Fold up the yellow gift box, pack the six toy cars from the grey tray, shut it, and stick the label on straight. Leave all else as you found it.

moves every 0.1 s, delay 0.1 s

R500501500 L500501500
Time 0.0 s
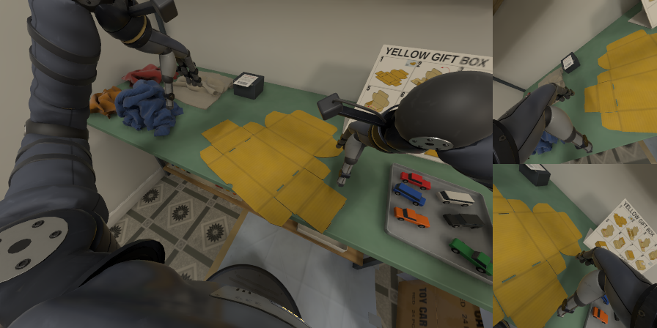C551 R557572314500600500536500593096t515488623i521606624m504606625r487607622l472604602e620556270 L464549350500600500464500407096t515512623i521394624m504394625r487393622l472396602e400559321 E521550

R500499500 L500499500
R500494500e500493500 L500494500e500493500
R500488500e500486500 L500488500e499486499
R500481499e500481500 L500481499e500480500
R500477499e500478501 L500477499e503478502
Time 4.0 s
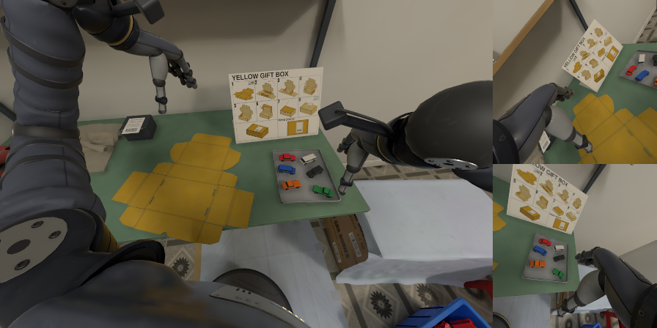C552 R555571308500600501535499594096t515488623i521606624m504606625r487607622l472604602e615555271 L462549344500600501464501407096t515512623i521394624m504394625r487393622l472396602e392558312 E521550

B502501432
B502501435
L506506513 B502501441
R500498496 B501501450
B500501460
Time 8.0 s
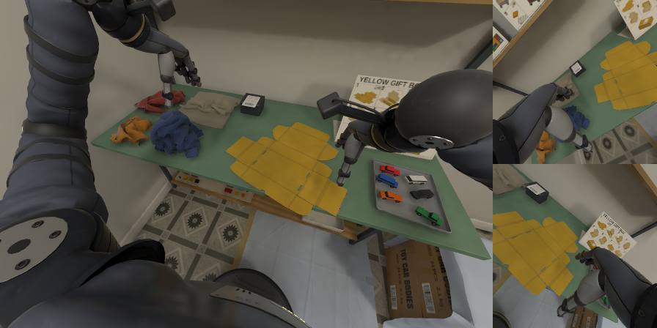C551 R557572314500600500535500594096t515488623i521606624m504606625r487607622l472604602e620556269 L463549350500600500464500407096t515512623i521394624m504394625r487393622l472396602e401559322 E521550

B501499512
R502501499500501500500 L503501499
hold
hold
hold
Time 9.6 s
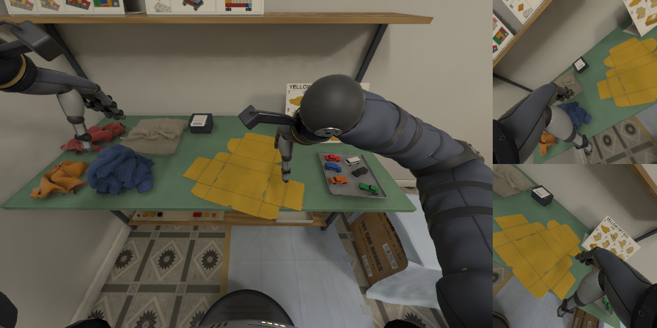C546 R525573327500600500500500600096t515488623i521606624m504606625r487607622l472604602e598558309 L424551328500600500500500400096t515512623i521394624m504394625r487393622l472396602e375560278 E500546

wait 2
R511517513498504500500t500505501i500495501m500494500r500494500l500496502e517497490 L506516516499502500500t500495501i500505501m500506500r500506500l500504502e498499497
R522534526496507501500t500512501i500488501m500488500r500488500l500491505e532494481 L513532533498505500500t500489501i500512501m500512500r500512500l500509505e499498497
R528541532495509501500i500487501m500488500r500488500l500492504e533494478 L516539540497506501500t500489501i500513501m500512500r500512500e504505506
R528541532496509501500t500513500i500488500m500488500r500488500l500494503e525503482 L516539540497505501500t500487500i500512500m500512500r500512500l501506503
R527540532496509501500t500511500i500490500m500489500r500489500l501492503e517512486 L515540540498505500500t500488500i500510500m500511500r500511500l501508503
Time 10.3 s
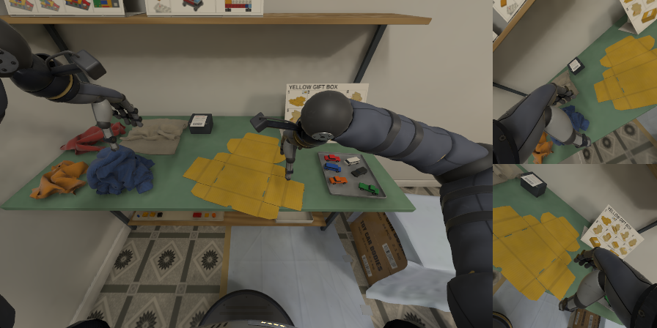C546 R533586337499600494510506599079t515499624i521593626m504594625r488595622l472596606e609557301 L429563341499600496493496400080t515501624i521407626m504406625r488405622l472404607e376562280 E500546

R526540531496509501500t500510501i500496500m500497500r500494500 L514540540498506500500t500490501i500504500m500503500r500506500
R526540531496509501500t500504500i500498500m500498500l500499500 L514539539498506501500t500497500i500502500m500502500l500502501
R526541531496509501500t500507500i500497500m500498500r500498500l500496500 L515539539498505501500t500493500i500503500m500502500r500502500l500504500
R525543529496508501500t501518498i500490500m500494500 L516539540498505500500t501482498i500510500m500506500l500503500
R522545526497507501500t500502500i500499500m500499500l500497501 L516539540498506500500t500499500i500501500m500501500
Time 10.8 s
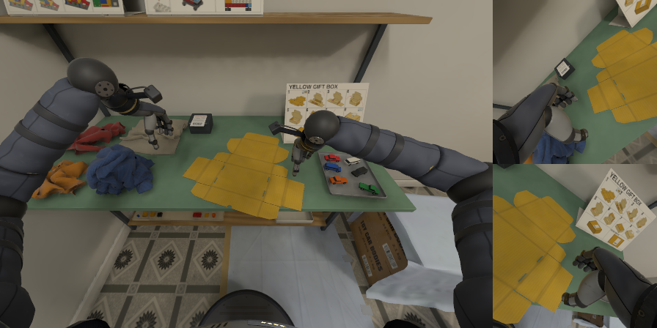C546 R545605352496599487524514596061t515510625i521586626m504587625r488587622l472590608e613564298 L436581359498600491485491402062t515490625i521414626m504413625r488413622l473410609e384569289 E500546

R516549520498505500500t500494500m500499500 L515539539498506501500t500506500m500501500
R509549513 L515539539498505501500
R503532506500501500500 L515539540498505500500
R501512502 L515539539498506500500
R500502500 L514540537498505501500
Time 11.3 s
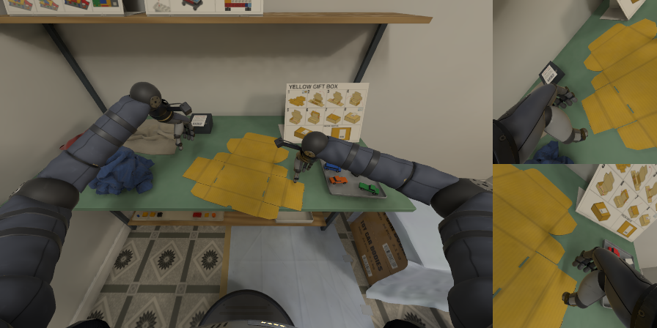C546 R553627361494598483531518593059t515510624i521584626m504585625r488585622l472587609e612573296 L444601380496599486475485404060t515490625i521416626m504415625r488415622l473413609e398576300 E500546

L513543534499504501500
R500501499 L510548525500503500500
L507549516500502500500
L503533507
L501513502
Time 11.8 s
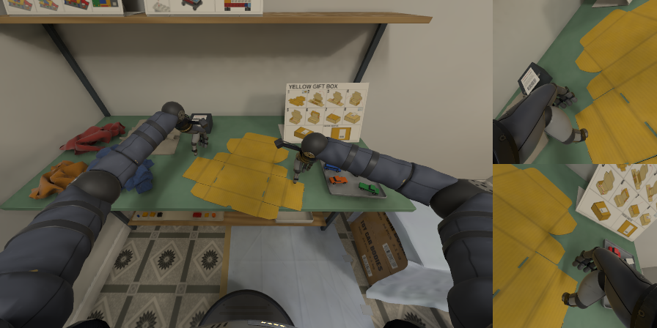C546 R553627361494598483532518593060t515510624i521584626m504585625r488585622l472587609e612573296 L450624395495598483468482407060t515491624i521416626m504416625r488415622l473413609e414581308 E500546

hold
hold
hold
hold
L499502500
R500502500 L500502500
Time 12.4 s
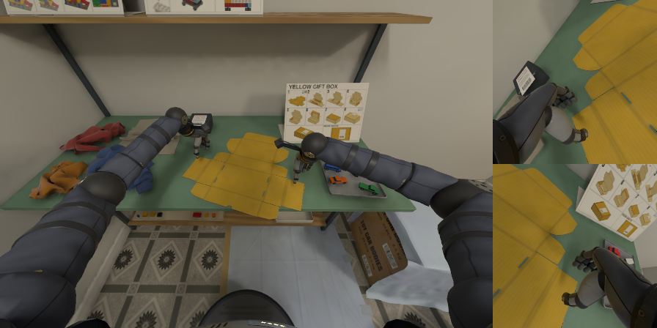C546 R553627361494598483532518593060t515510624i521584626m504585625r488585622l472587609e612573296 L450627396495598483468482407060t515491624i521416626m504416625r488415622l473413609e416582308 E500546

hold
hold
hold
R500511499 L500511499
R501521499 L501521498
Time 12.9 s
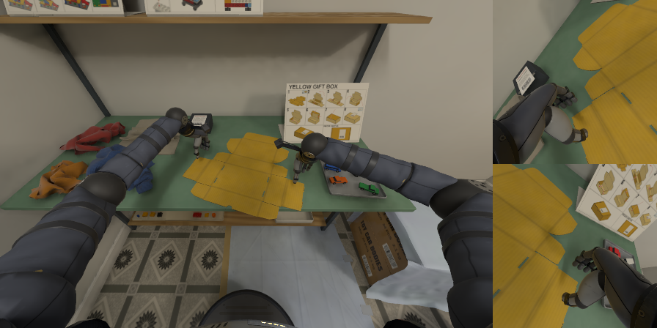C546 R553628361494598483532518593060t515510624i521584626m504585625r488585622l472587609e612573296 L450628396495598483468483407060t515491624i521416626m504416625r488415622l473413609e416582308 E500546

R501525499 L501525498
R501522500 L501522499
R500518500 L500518499
R499514499 L499515497
R498510493500498500500 L495510484500497500500
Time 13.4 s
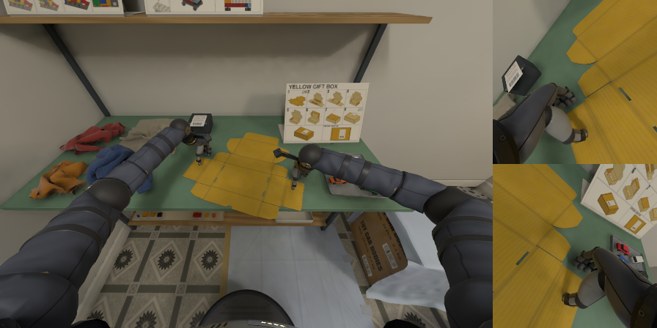C546 R553638361494599484532517593059t515510624i521584625m504584625r488585622l472587609e611578295 L450638396495599484468483407060t515491624i521416625m504416625r488415622l473413609e417586307 E500546

R498509488499495500500 L491509468499494501500
R498509487498492500500 L489509459498492501500i500503500
R499509489497491500500i501495500 L490509456498491501500i500505500
R500509490497490500500i501493500 L491509456497490501500e469507473
R500509490497490500500i501492500 L492508457497490501500i500505500
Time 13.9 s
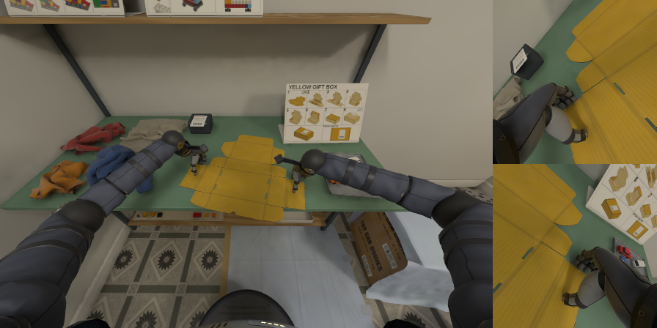C546 R553638358496599486521515597062t515510624i521589625m504585625r488585622l472587609e614578293 L447638379497599486480486403062t515491624i521413625m504415625r488415622l473413609e403592296 E500546

R499509491497490500500i500492501 L493508457496491501500i500505500
R498508491497490500500 L494508456496491500500m500501500
R497508490497489500500 L494508456496491500500i500505501
R497509490497490500500e503496498 L494508459497491501500
R498509493497494500500e501497500 L496508473497494501500
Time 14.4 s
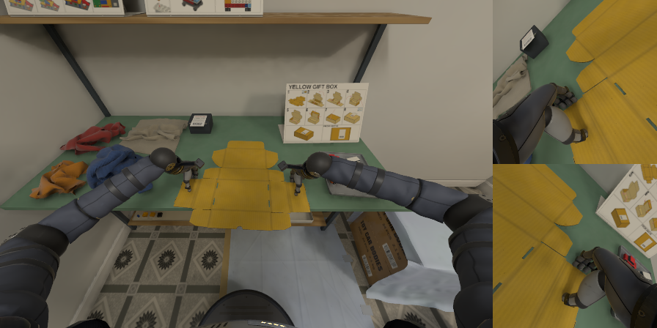C546 R552638354499599486502514599060t515509624i521584625m504585625r488585622l472587609e617576290 L444638356500599486498486401060t515491624i521415625m504415625r488415622l473413609e388594279 E500546

Rm500499500
L499508497i500504500
hold
R499506497t500497500i501499500m500503500r500503500l500502500 L501506497i500504500
R499492498497498500500i501500500 L509494495498501500500
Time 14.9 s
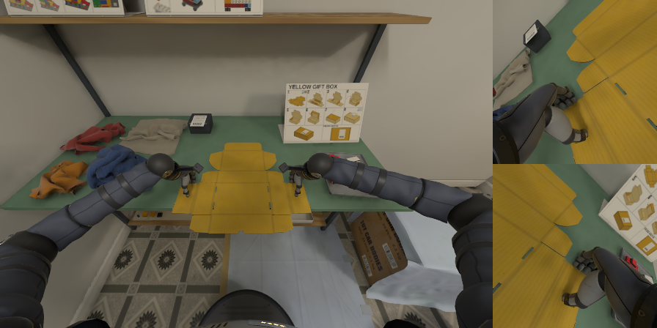C546 R552638354499599485500515599060t515509624i521584626m504584625r488585622l472588609e618576290 L444638353501599485501485401060t515491624i521416625m504416625r488415622l473413609e387594278 E500546

R499477501499496500500i501500500r500502500 L521482493499502499500
R500473508505492503500i500502500 L536481490502502498500i500501500
R499481510509488506500i500503500 L547492485504502498500i500497500
R499491511511485508500 L552500482505503497500
R499497512512484509500 L552502483506503497500e522514510
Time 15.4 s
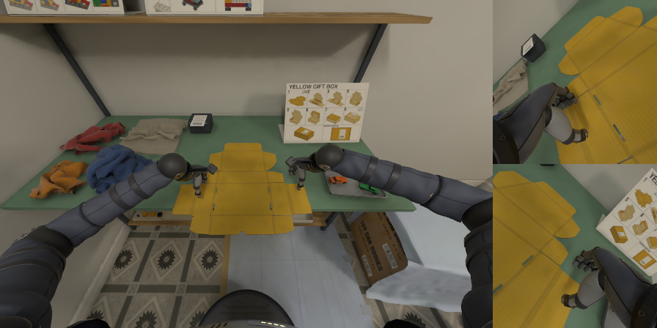C546 R551628357495600493485506599065t515507624i522586626m504587625r488587622l472589609e621573287 L461632347503599489497489401059t515491624i521418626m504416625r488415622l473413609e392596282 E500546

R499500513512484509500 L551502483506503497500
R499500512512485508500 L549502483505503497500
R499500512513485508500 L543509485504503497500
R499501511512484508500 L534516489504502498500
R498502511512485508500 L519521493502501499500
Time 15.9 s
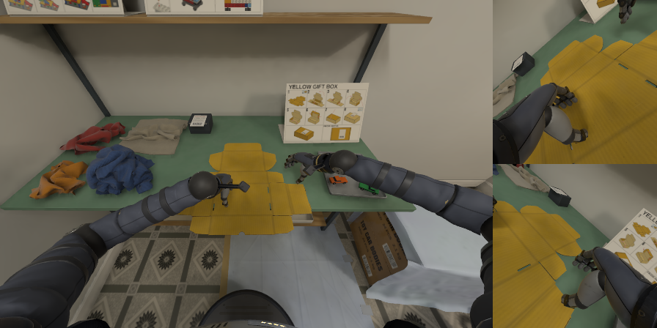C546 R550627364480597511458481589065t515507624i522586626m504587625r488587622l472589609e625573281 L486634339508600498491499400060t515491624i521416626m504416625r488415622l473413609e405605286 E500546

R498500512512486508500 L506522498
R499501511510487507500 L499515500503500499500
R500500511510488506500e496514499 L498510497505500500500t500499500m500498501
R499502511509489506500e492532495 L498510497507500500500m500498501
R498504512510487507500e486544493 L499509497510500500500m500498501
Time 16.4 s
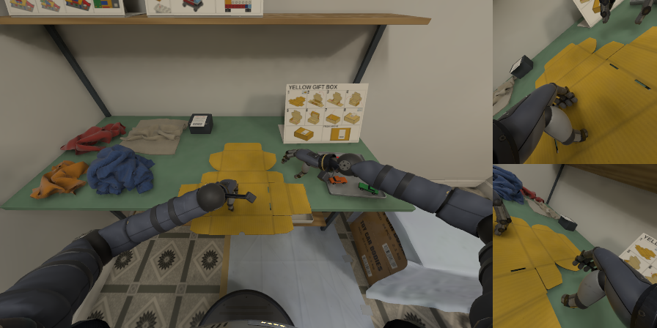C546 R548627370463590523442459570065t515507624i522586626m504587625r488587622l472589609e625575281 L489639339509599505491506401059t515491624i521416626m504417625r488415622l473413609e408609285 E500546

R498504512512485508500 L499509497512500501500
R497506511512484508500 L498509497512500501500
R495509510513484508500 L498510498512500500500
R492515507513484508500 L498510498512500500500
R491519504512486507500 L498510498512500500500
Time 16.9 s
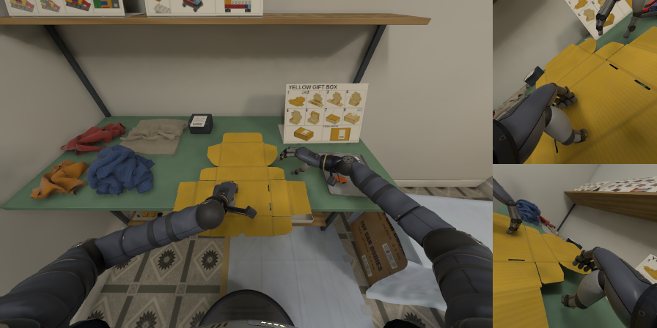C546 R546629376443578528434437542065t515507624i522586626m504587625r488587622l472589609e614596280 L489638338509597525491525404060t515491624i521416626m504416625r488415622l473413609e406612280 E500546

R494514503507491505500 L498510500508500500500m500499500e495503492
R497507502 Lt501501501
hold
R500502501500500499500
hold
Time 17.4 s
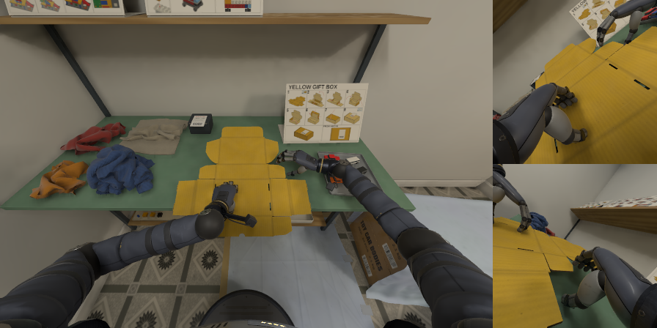C546 R543632376436572528434430529065t515507624i522586626m504587625r488587622l472589609e605603284 L490637337509594533490534406059t514490624i521416626m504415625r488415622l473413609e405612278 E500546

R498503501 Lt501502501
R488503500
R478502499
R473500499
R475499500e496500503 L498512503500500500500t502503500
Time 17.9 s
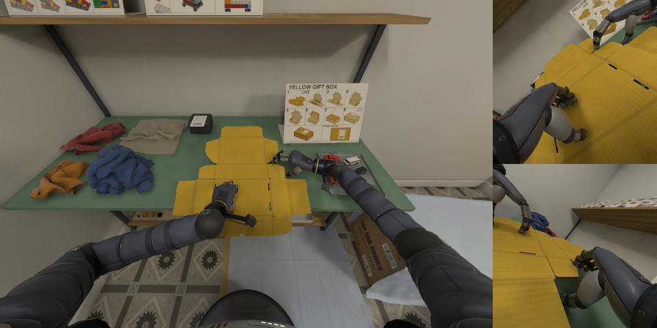C546 R538632375436572528434430529065t515507624i521587625m504586625r488585622l472589609e605604283 L489637337509594533490534406059t514489625i521416626m504415625r488415622l473413609e405612278 E500546

R483500501r500503500 L497515503495500500500
Rr500504500 L497517503489499500500t502505500m501501501
R499502501499499499500r500504500 L497518504485499501500t502506500
R503501501499498498500r500501500 L498519504484500501500t502508500m500502500
R502500501499498497500 L498521504484500500500m500503500
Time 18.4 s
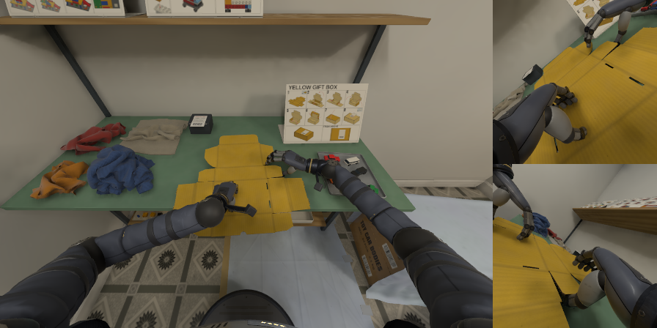C546 R533631375437573527433431528066t515506624i522587625m504587625r487588622l472589609e604603284 L489638338509599514491515402057t515487624i521416626m504414626r488415622l473413609e407610282 E500546

R500499501498499497500t500501500r500499500 L498522502484500500500t502509500
R497498502498499497500 L498522500487500500500t502509500m500503500
R496499503499498497500 L498522498491500500500t502509500
L498521496493500501500t502508501
R496499502499499498500t500502500 Lt501504500i500499500m499502502
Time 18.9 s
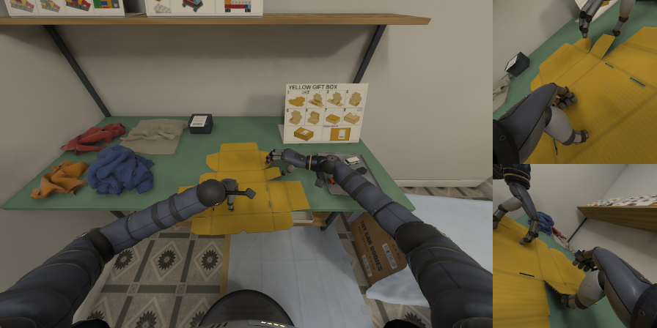C546 R532630375440576524429435527066t515506624i522587625m504587625r488587622l472589609e605601286 L489639339509600499491499400064t516495624i521416625m505415623r488415622l473413609e409609286 E500546

R487493502497496493500 Lt499497500m499502503
R476486503495493488500 Lt499497500i500501500m499501503
R467487503495495485500t500502500 L497521496494500500500t499487500i500506500m500503502
R463495503495498485500 Lt500478499i500511499m500505501
R461504502496500489500t501503500e485482522 Lt500476499m500506502
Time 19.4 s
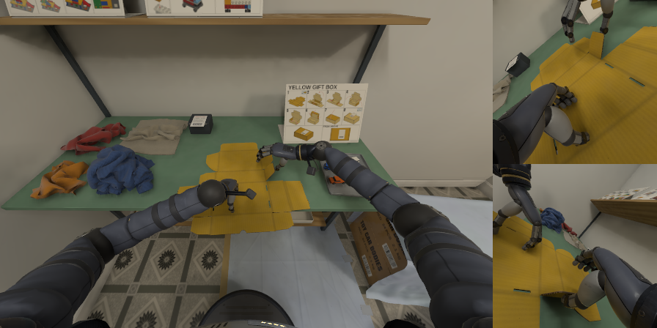C546 R522625375453587515417451526066t514506624i522587625m504587625r488587622l472589609e603593295 L490639339509600499491500400065t516496624i521416625m504415623r488415622l473413609e409609286 E500546

R462512502497500493500 Li500508500
R467523503498500495500 Lt500486499i500499501m500506502
R474530503499500496500 Lt500494500i500496501m500505502
R486523502 Lt500498500i500494501m500504502
R497508502500501500500 Lt500501500i500493500
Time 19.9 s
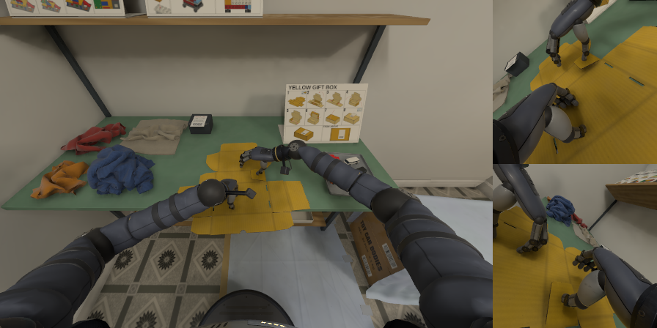C546 R505634374464593511411462527064t515508624i522587625m504587625r488587622l472589609e592590303 L490639339509600498490499400048t516483624i521426625m504414623r488414621l473413609e409609286 E500546

R510491503501505504500t500500501 Lt500503500i500492500m500503502
R520479504502508507500 Lt500504500
R530478504503510508500 Lt499504500m500502502
R534484504503511507500t500499500e532496481 Lt499505501i500495501
R537496504502511505500
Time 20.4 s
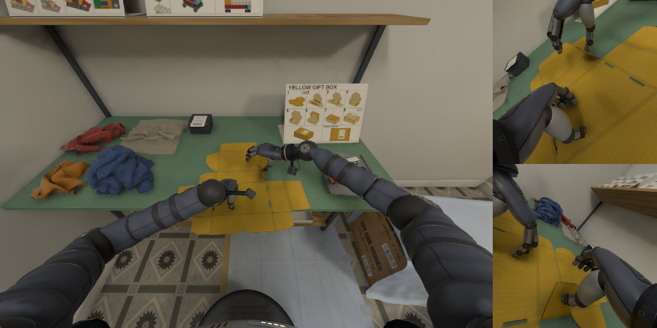C546 R516625376457588521420453537064t515508625i522587625m504587625r488587622l472589609e604589296 L489639339509600498491499400051t516484624i521421625m504415623r488415621l473413609e409609286 E500546

R538503501501512503500 L497518496
R535507484500513501500 L497505496498500501500e497497500
R530504466500513500500 L497491496501501501500t500506500e495493503
R522502461500511500500 L497488499501506500500t500504500i500496500m499501502r500499500l500499500
R515500465500508501500 L498492502501513501500t500505500i500496500m500497501r500497500l500498500
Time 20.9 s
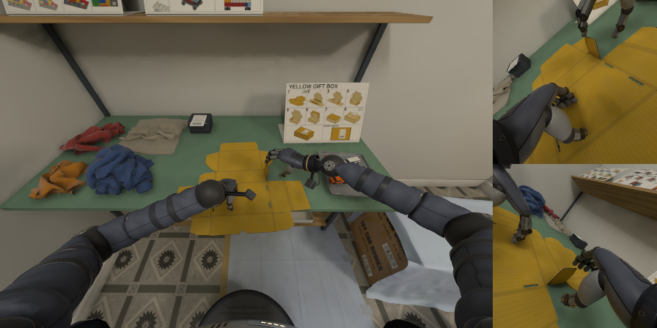C546 R533625366461587531431450553065t515507625i522587625m504587625r488587622l472589609e619584283 L489636337508600500489501401057t515489625i521417626m504416625r488415622l473413609e408607285 E500546

R511502469500506501500 L498499504501516502500t500506500i500495500m500495500r500495500l500497500
R511506468500507501500 L498501506501518502500t500505500i500496500l500499500
R512507463500509501500 L498501506501521502500l500499500
R513508458500509501500e510520451 L498500506502523502500l500498500
R513508457501509501500e510511452 L498500505502523502500
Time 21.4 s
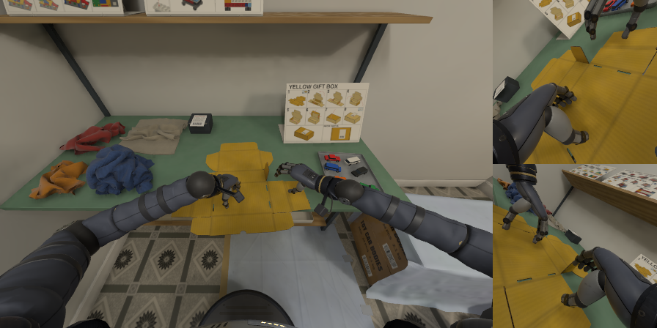C546 R539626348464586537440449562065t515507625i522587625m504587625r488587622l472589609e629585265 L488635340504600499456501410069t515495625i521411626m504411625r488410622l472410609e402602287 E500546

R512509458501509501500e508507452 L497501506502523502500
R512510459501509501500e505505452 L497501506502523502500
R512510459501509500500e503501453 L498501506502523502500
R511509460501508500500e501499455 L498501506502523502500
R507507474501505501500e500498471 L497500506502525502500
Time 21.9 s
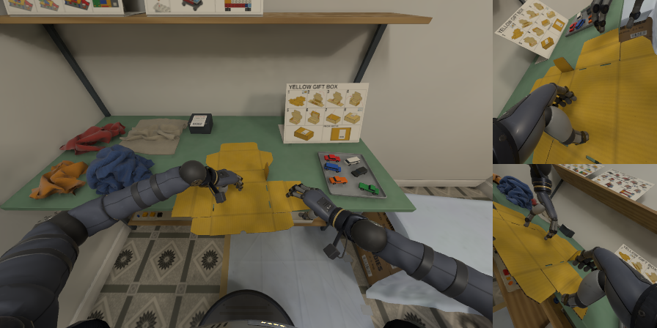C546 R546629326469584544452446569065t515507625i522587625m504587625r488587622l472589609e633588239 L487635343500600502423502437069t515495625i521411626m504411625r488410622l473410609e397594289 E500546

L497501506502527503500
R500504500 L497502508502529503500
L498503508502529503500
L497508507502526503500
L497515505502522502500
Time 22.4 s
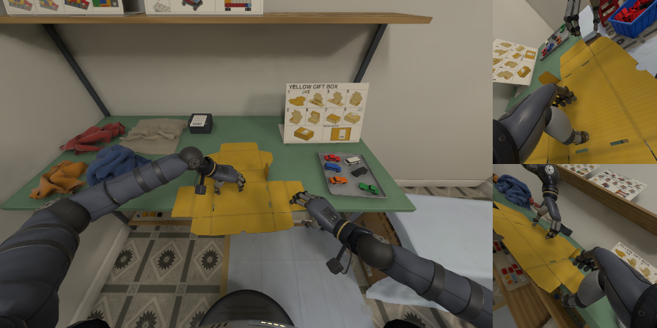C546 R548630321470584546455445570065t515507625i522587625m504587625r488587622l472589609e633588231 L485635347497600507402498482070t515495625i521411626m504411625r488410622l473410609e398588294 E500546

L499520503501514501500
L499522501
L498520499
Li500497500
L498519500i501497500
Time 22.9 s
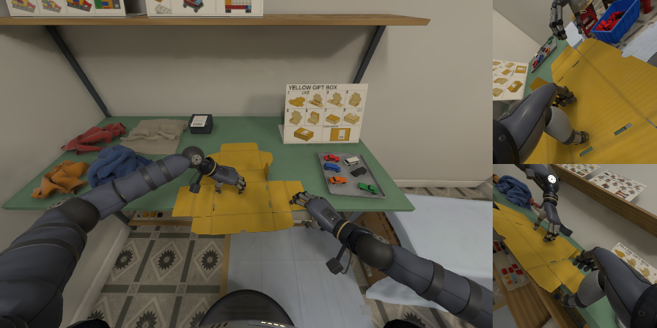C546 R548631322470583546455445570065t515507625i522587625m504587625r488587622l472589609e633588233 L485639350500600509400501499069t515495625i520413625m504411625r488410622l473410609e402590297 E500546

Li502496500
hold
Li502495501
R500502503 Li502495501
R501502504 Li502494501
hold
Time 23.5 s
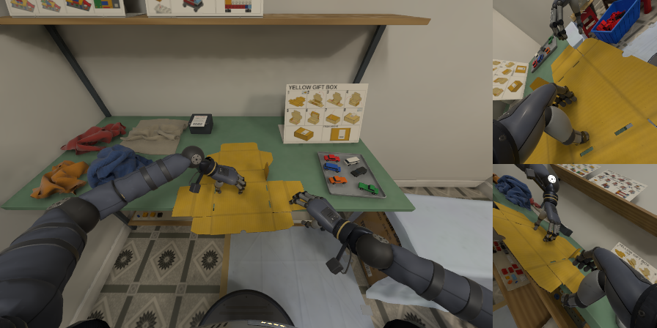C546 R548631322470584546455445570065t515507625i522587625m504587625r488587622l472589609e633588233 L485639350500600509400501499069t516496625i521413625m504411625r488410622l473410609e402590297 E500546

Li501493500
R500502503
Lt499500499
Li502492500
Re495510492
Re490517486 Lt499501500i502492500
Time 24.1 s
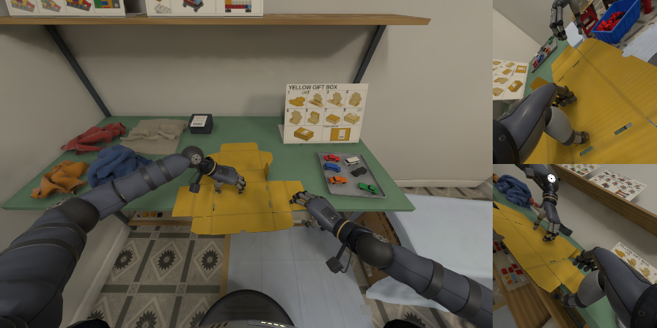C546 R548631322470584546454445570065t515507625i522587625m504587625r488587622l472589609e633588233 L485639350501600509400501499069t515495624i521412625m504411625r488410622l473410609e401590296 E500546

Re489518485
Re489516486 Li501492500
Re487517486 Li501491500
Re486518486 Lt498502500
Re485518486
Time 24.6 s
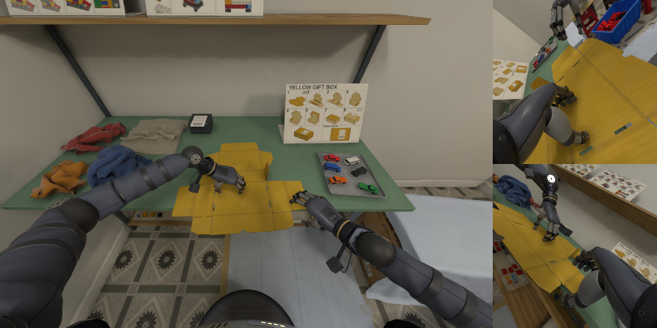C546 R548630322470584546455445570065t515507625i522587625m504587625r488587622l472589609e626599224 L485639350501600509400501499069t515495624i521412625m504411625r488410622l473410609e401590296 E500546

Re483519486 Li501490500
Re480520486 Lt499501501
R501503502500501500500e477522486
Re473523485 Lt501499500
Re467525486 Lt501498500i501493499m500501500
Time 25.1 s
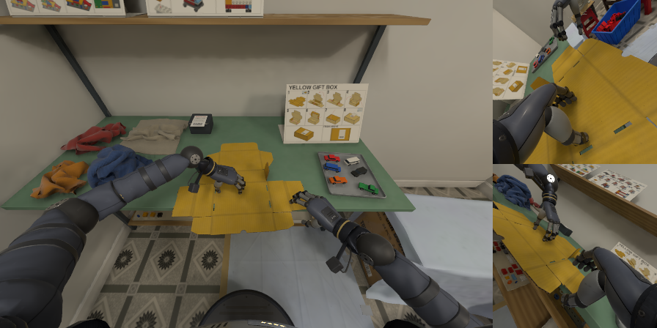C546 R548630322470584546455445570065t515507625i522587625m504587625r488587622l472589609e618607218 L485639350501600509400502499071t514497625i521411626m504411625r488410622l473410609e401590296 E500546

Re462527487 Lt501491500i500499500m500503500
Re457528488 Lt501483500i500504500m500504500
R500502503e452527491 Lt502484500i500505500
R500502503e462519495 Lt502490500i500503500m500501500
Re481509499 Lt502496500m500499500
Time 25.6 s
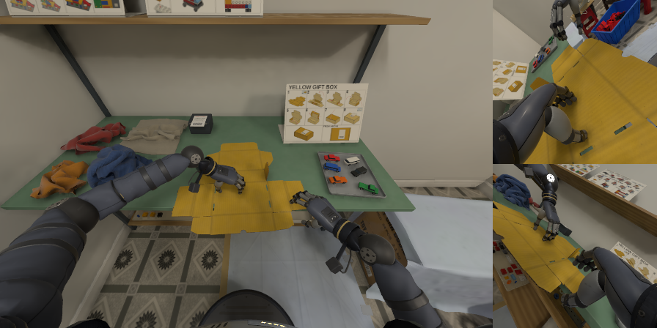C546 R548630322470583546455445570065t515507625i522587625m504587625r488587622l472589609e597621211 L485639350501600509400501499062t514490625i521413626m504414625r488410622l473410609e401590297 E500546

Lt502500500i500501500m500498500
Lt501501500i501500500
Lt501502500m500498500
R499505501 Lt501502500i501498501
R495521494503498502500
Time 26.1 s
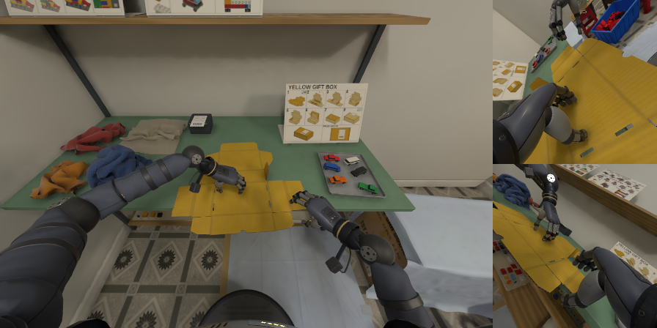C546 R548630322470583546455445570065t515507625i522587625m504587625r488587622l472589609e592623210 L485639349500600509400500499063t514491624i521414625m504412625r488410622l473410609e401590297 E500546

R489535487506498503500 Lt501503500
R476531487504500503500
R461517492502501502500e459511486
R451507496501502501500e443516490
R449503499500502500500e450513496 Lm500499500
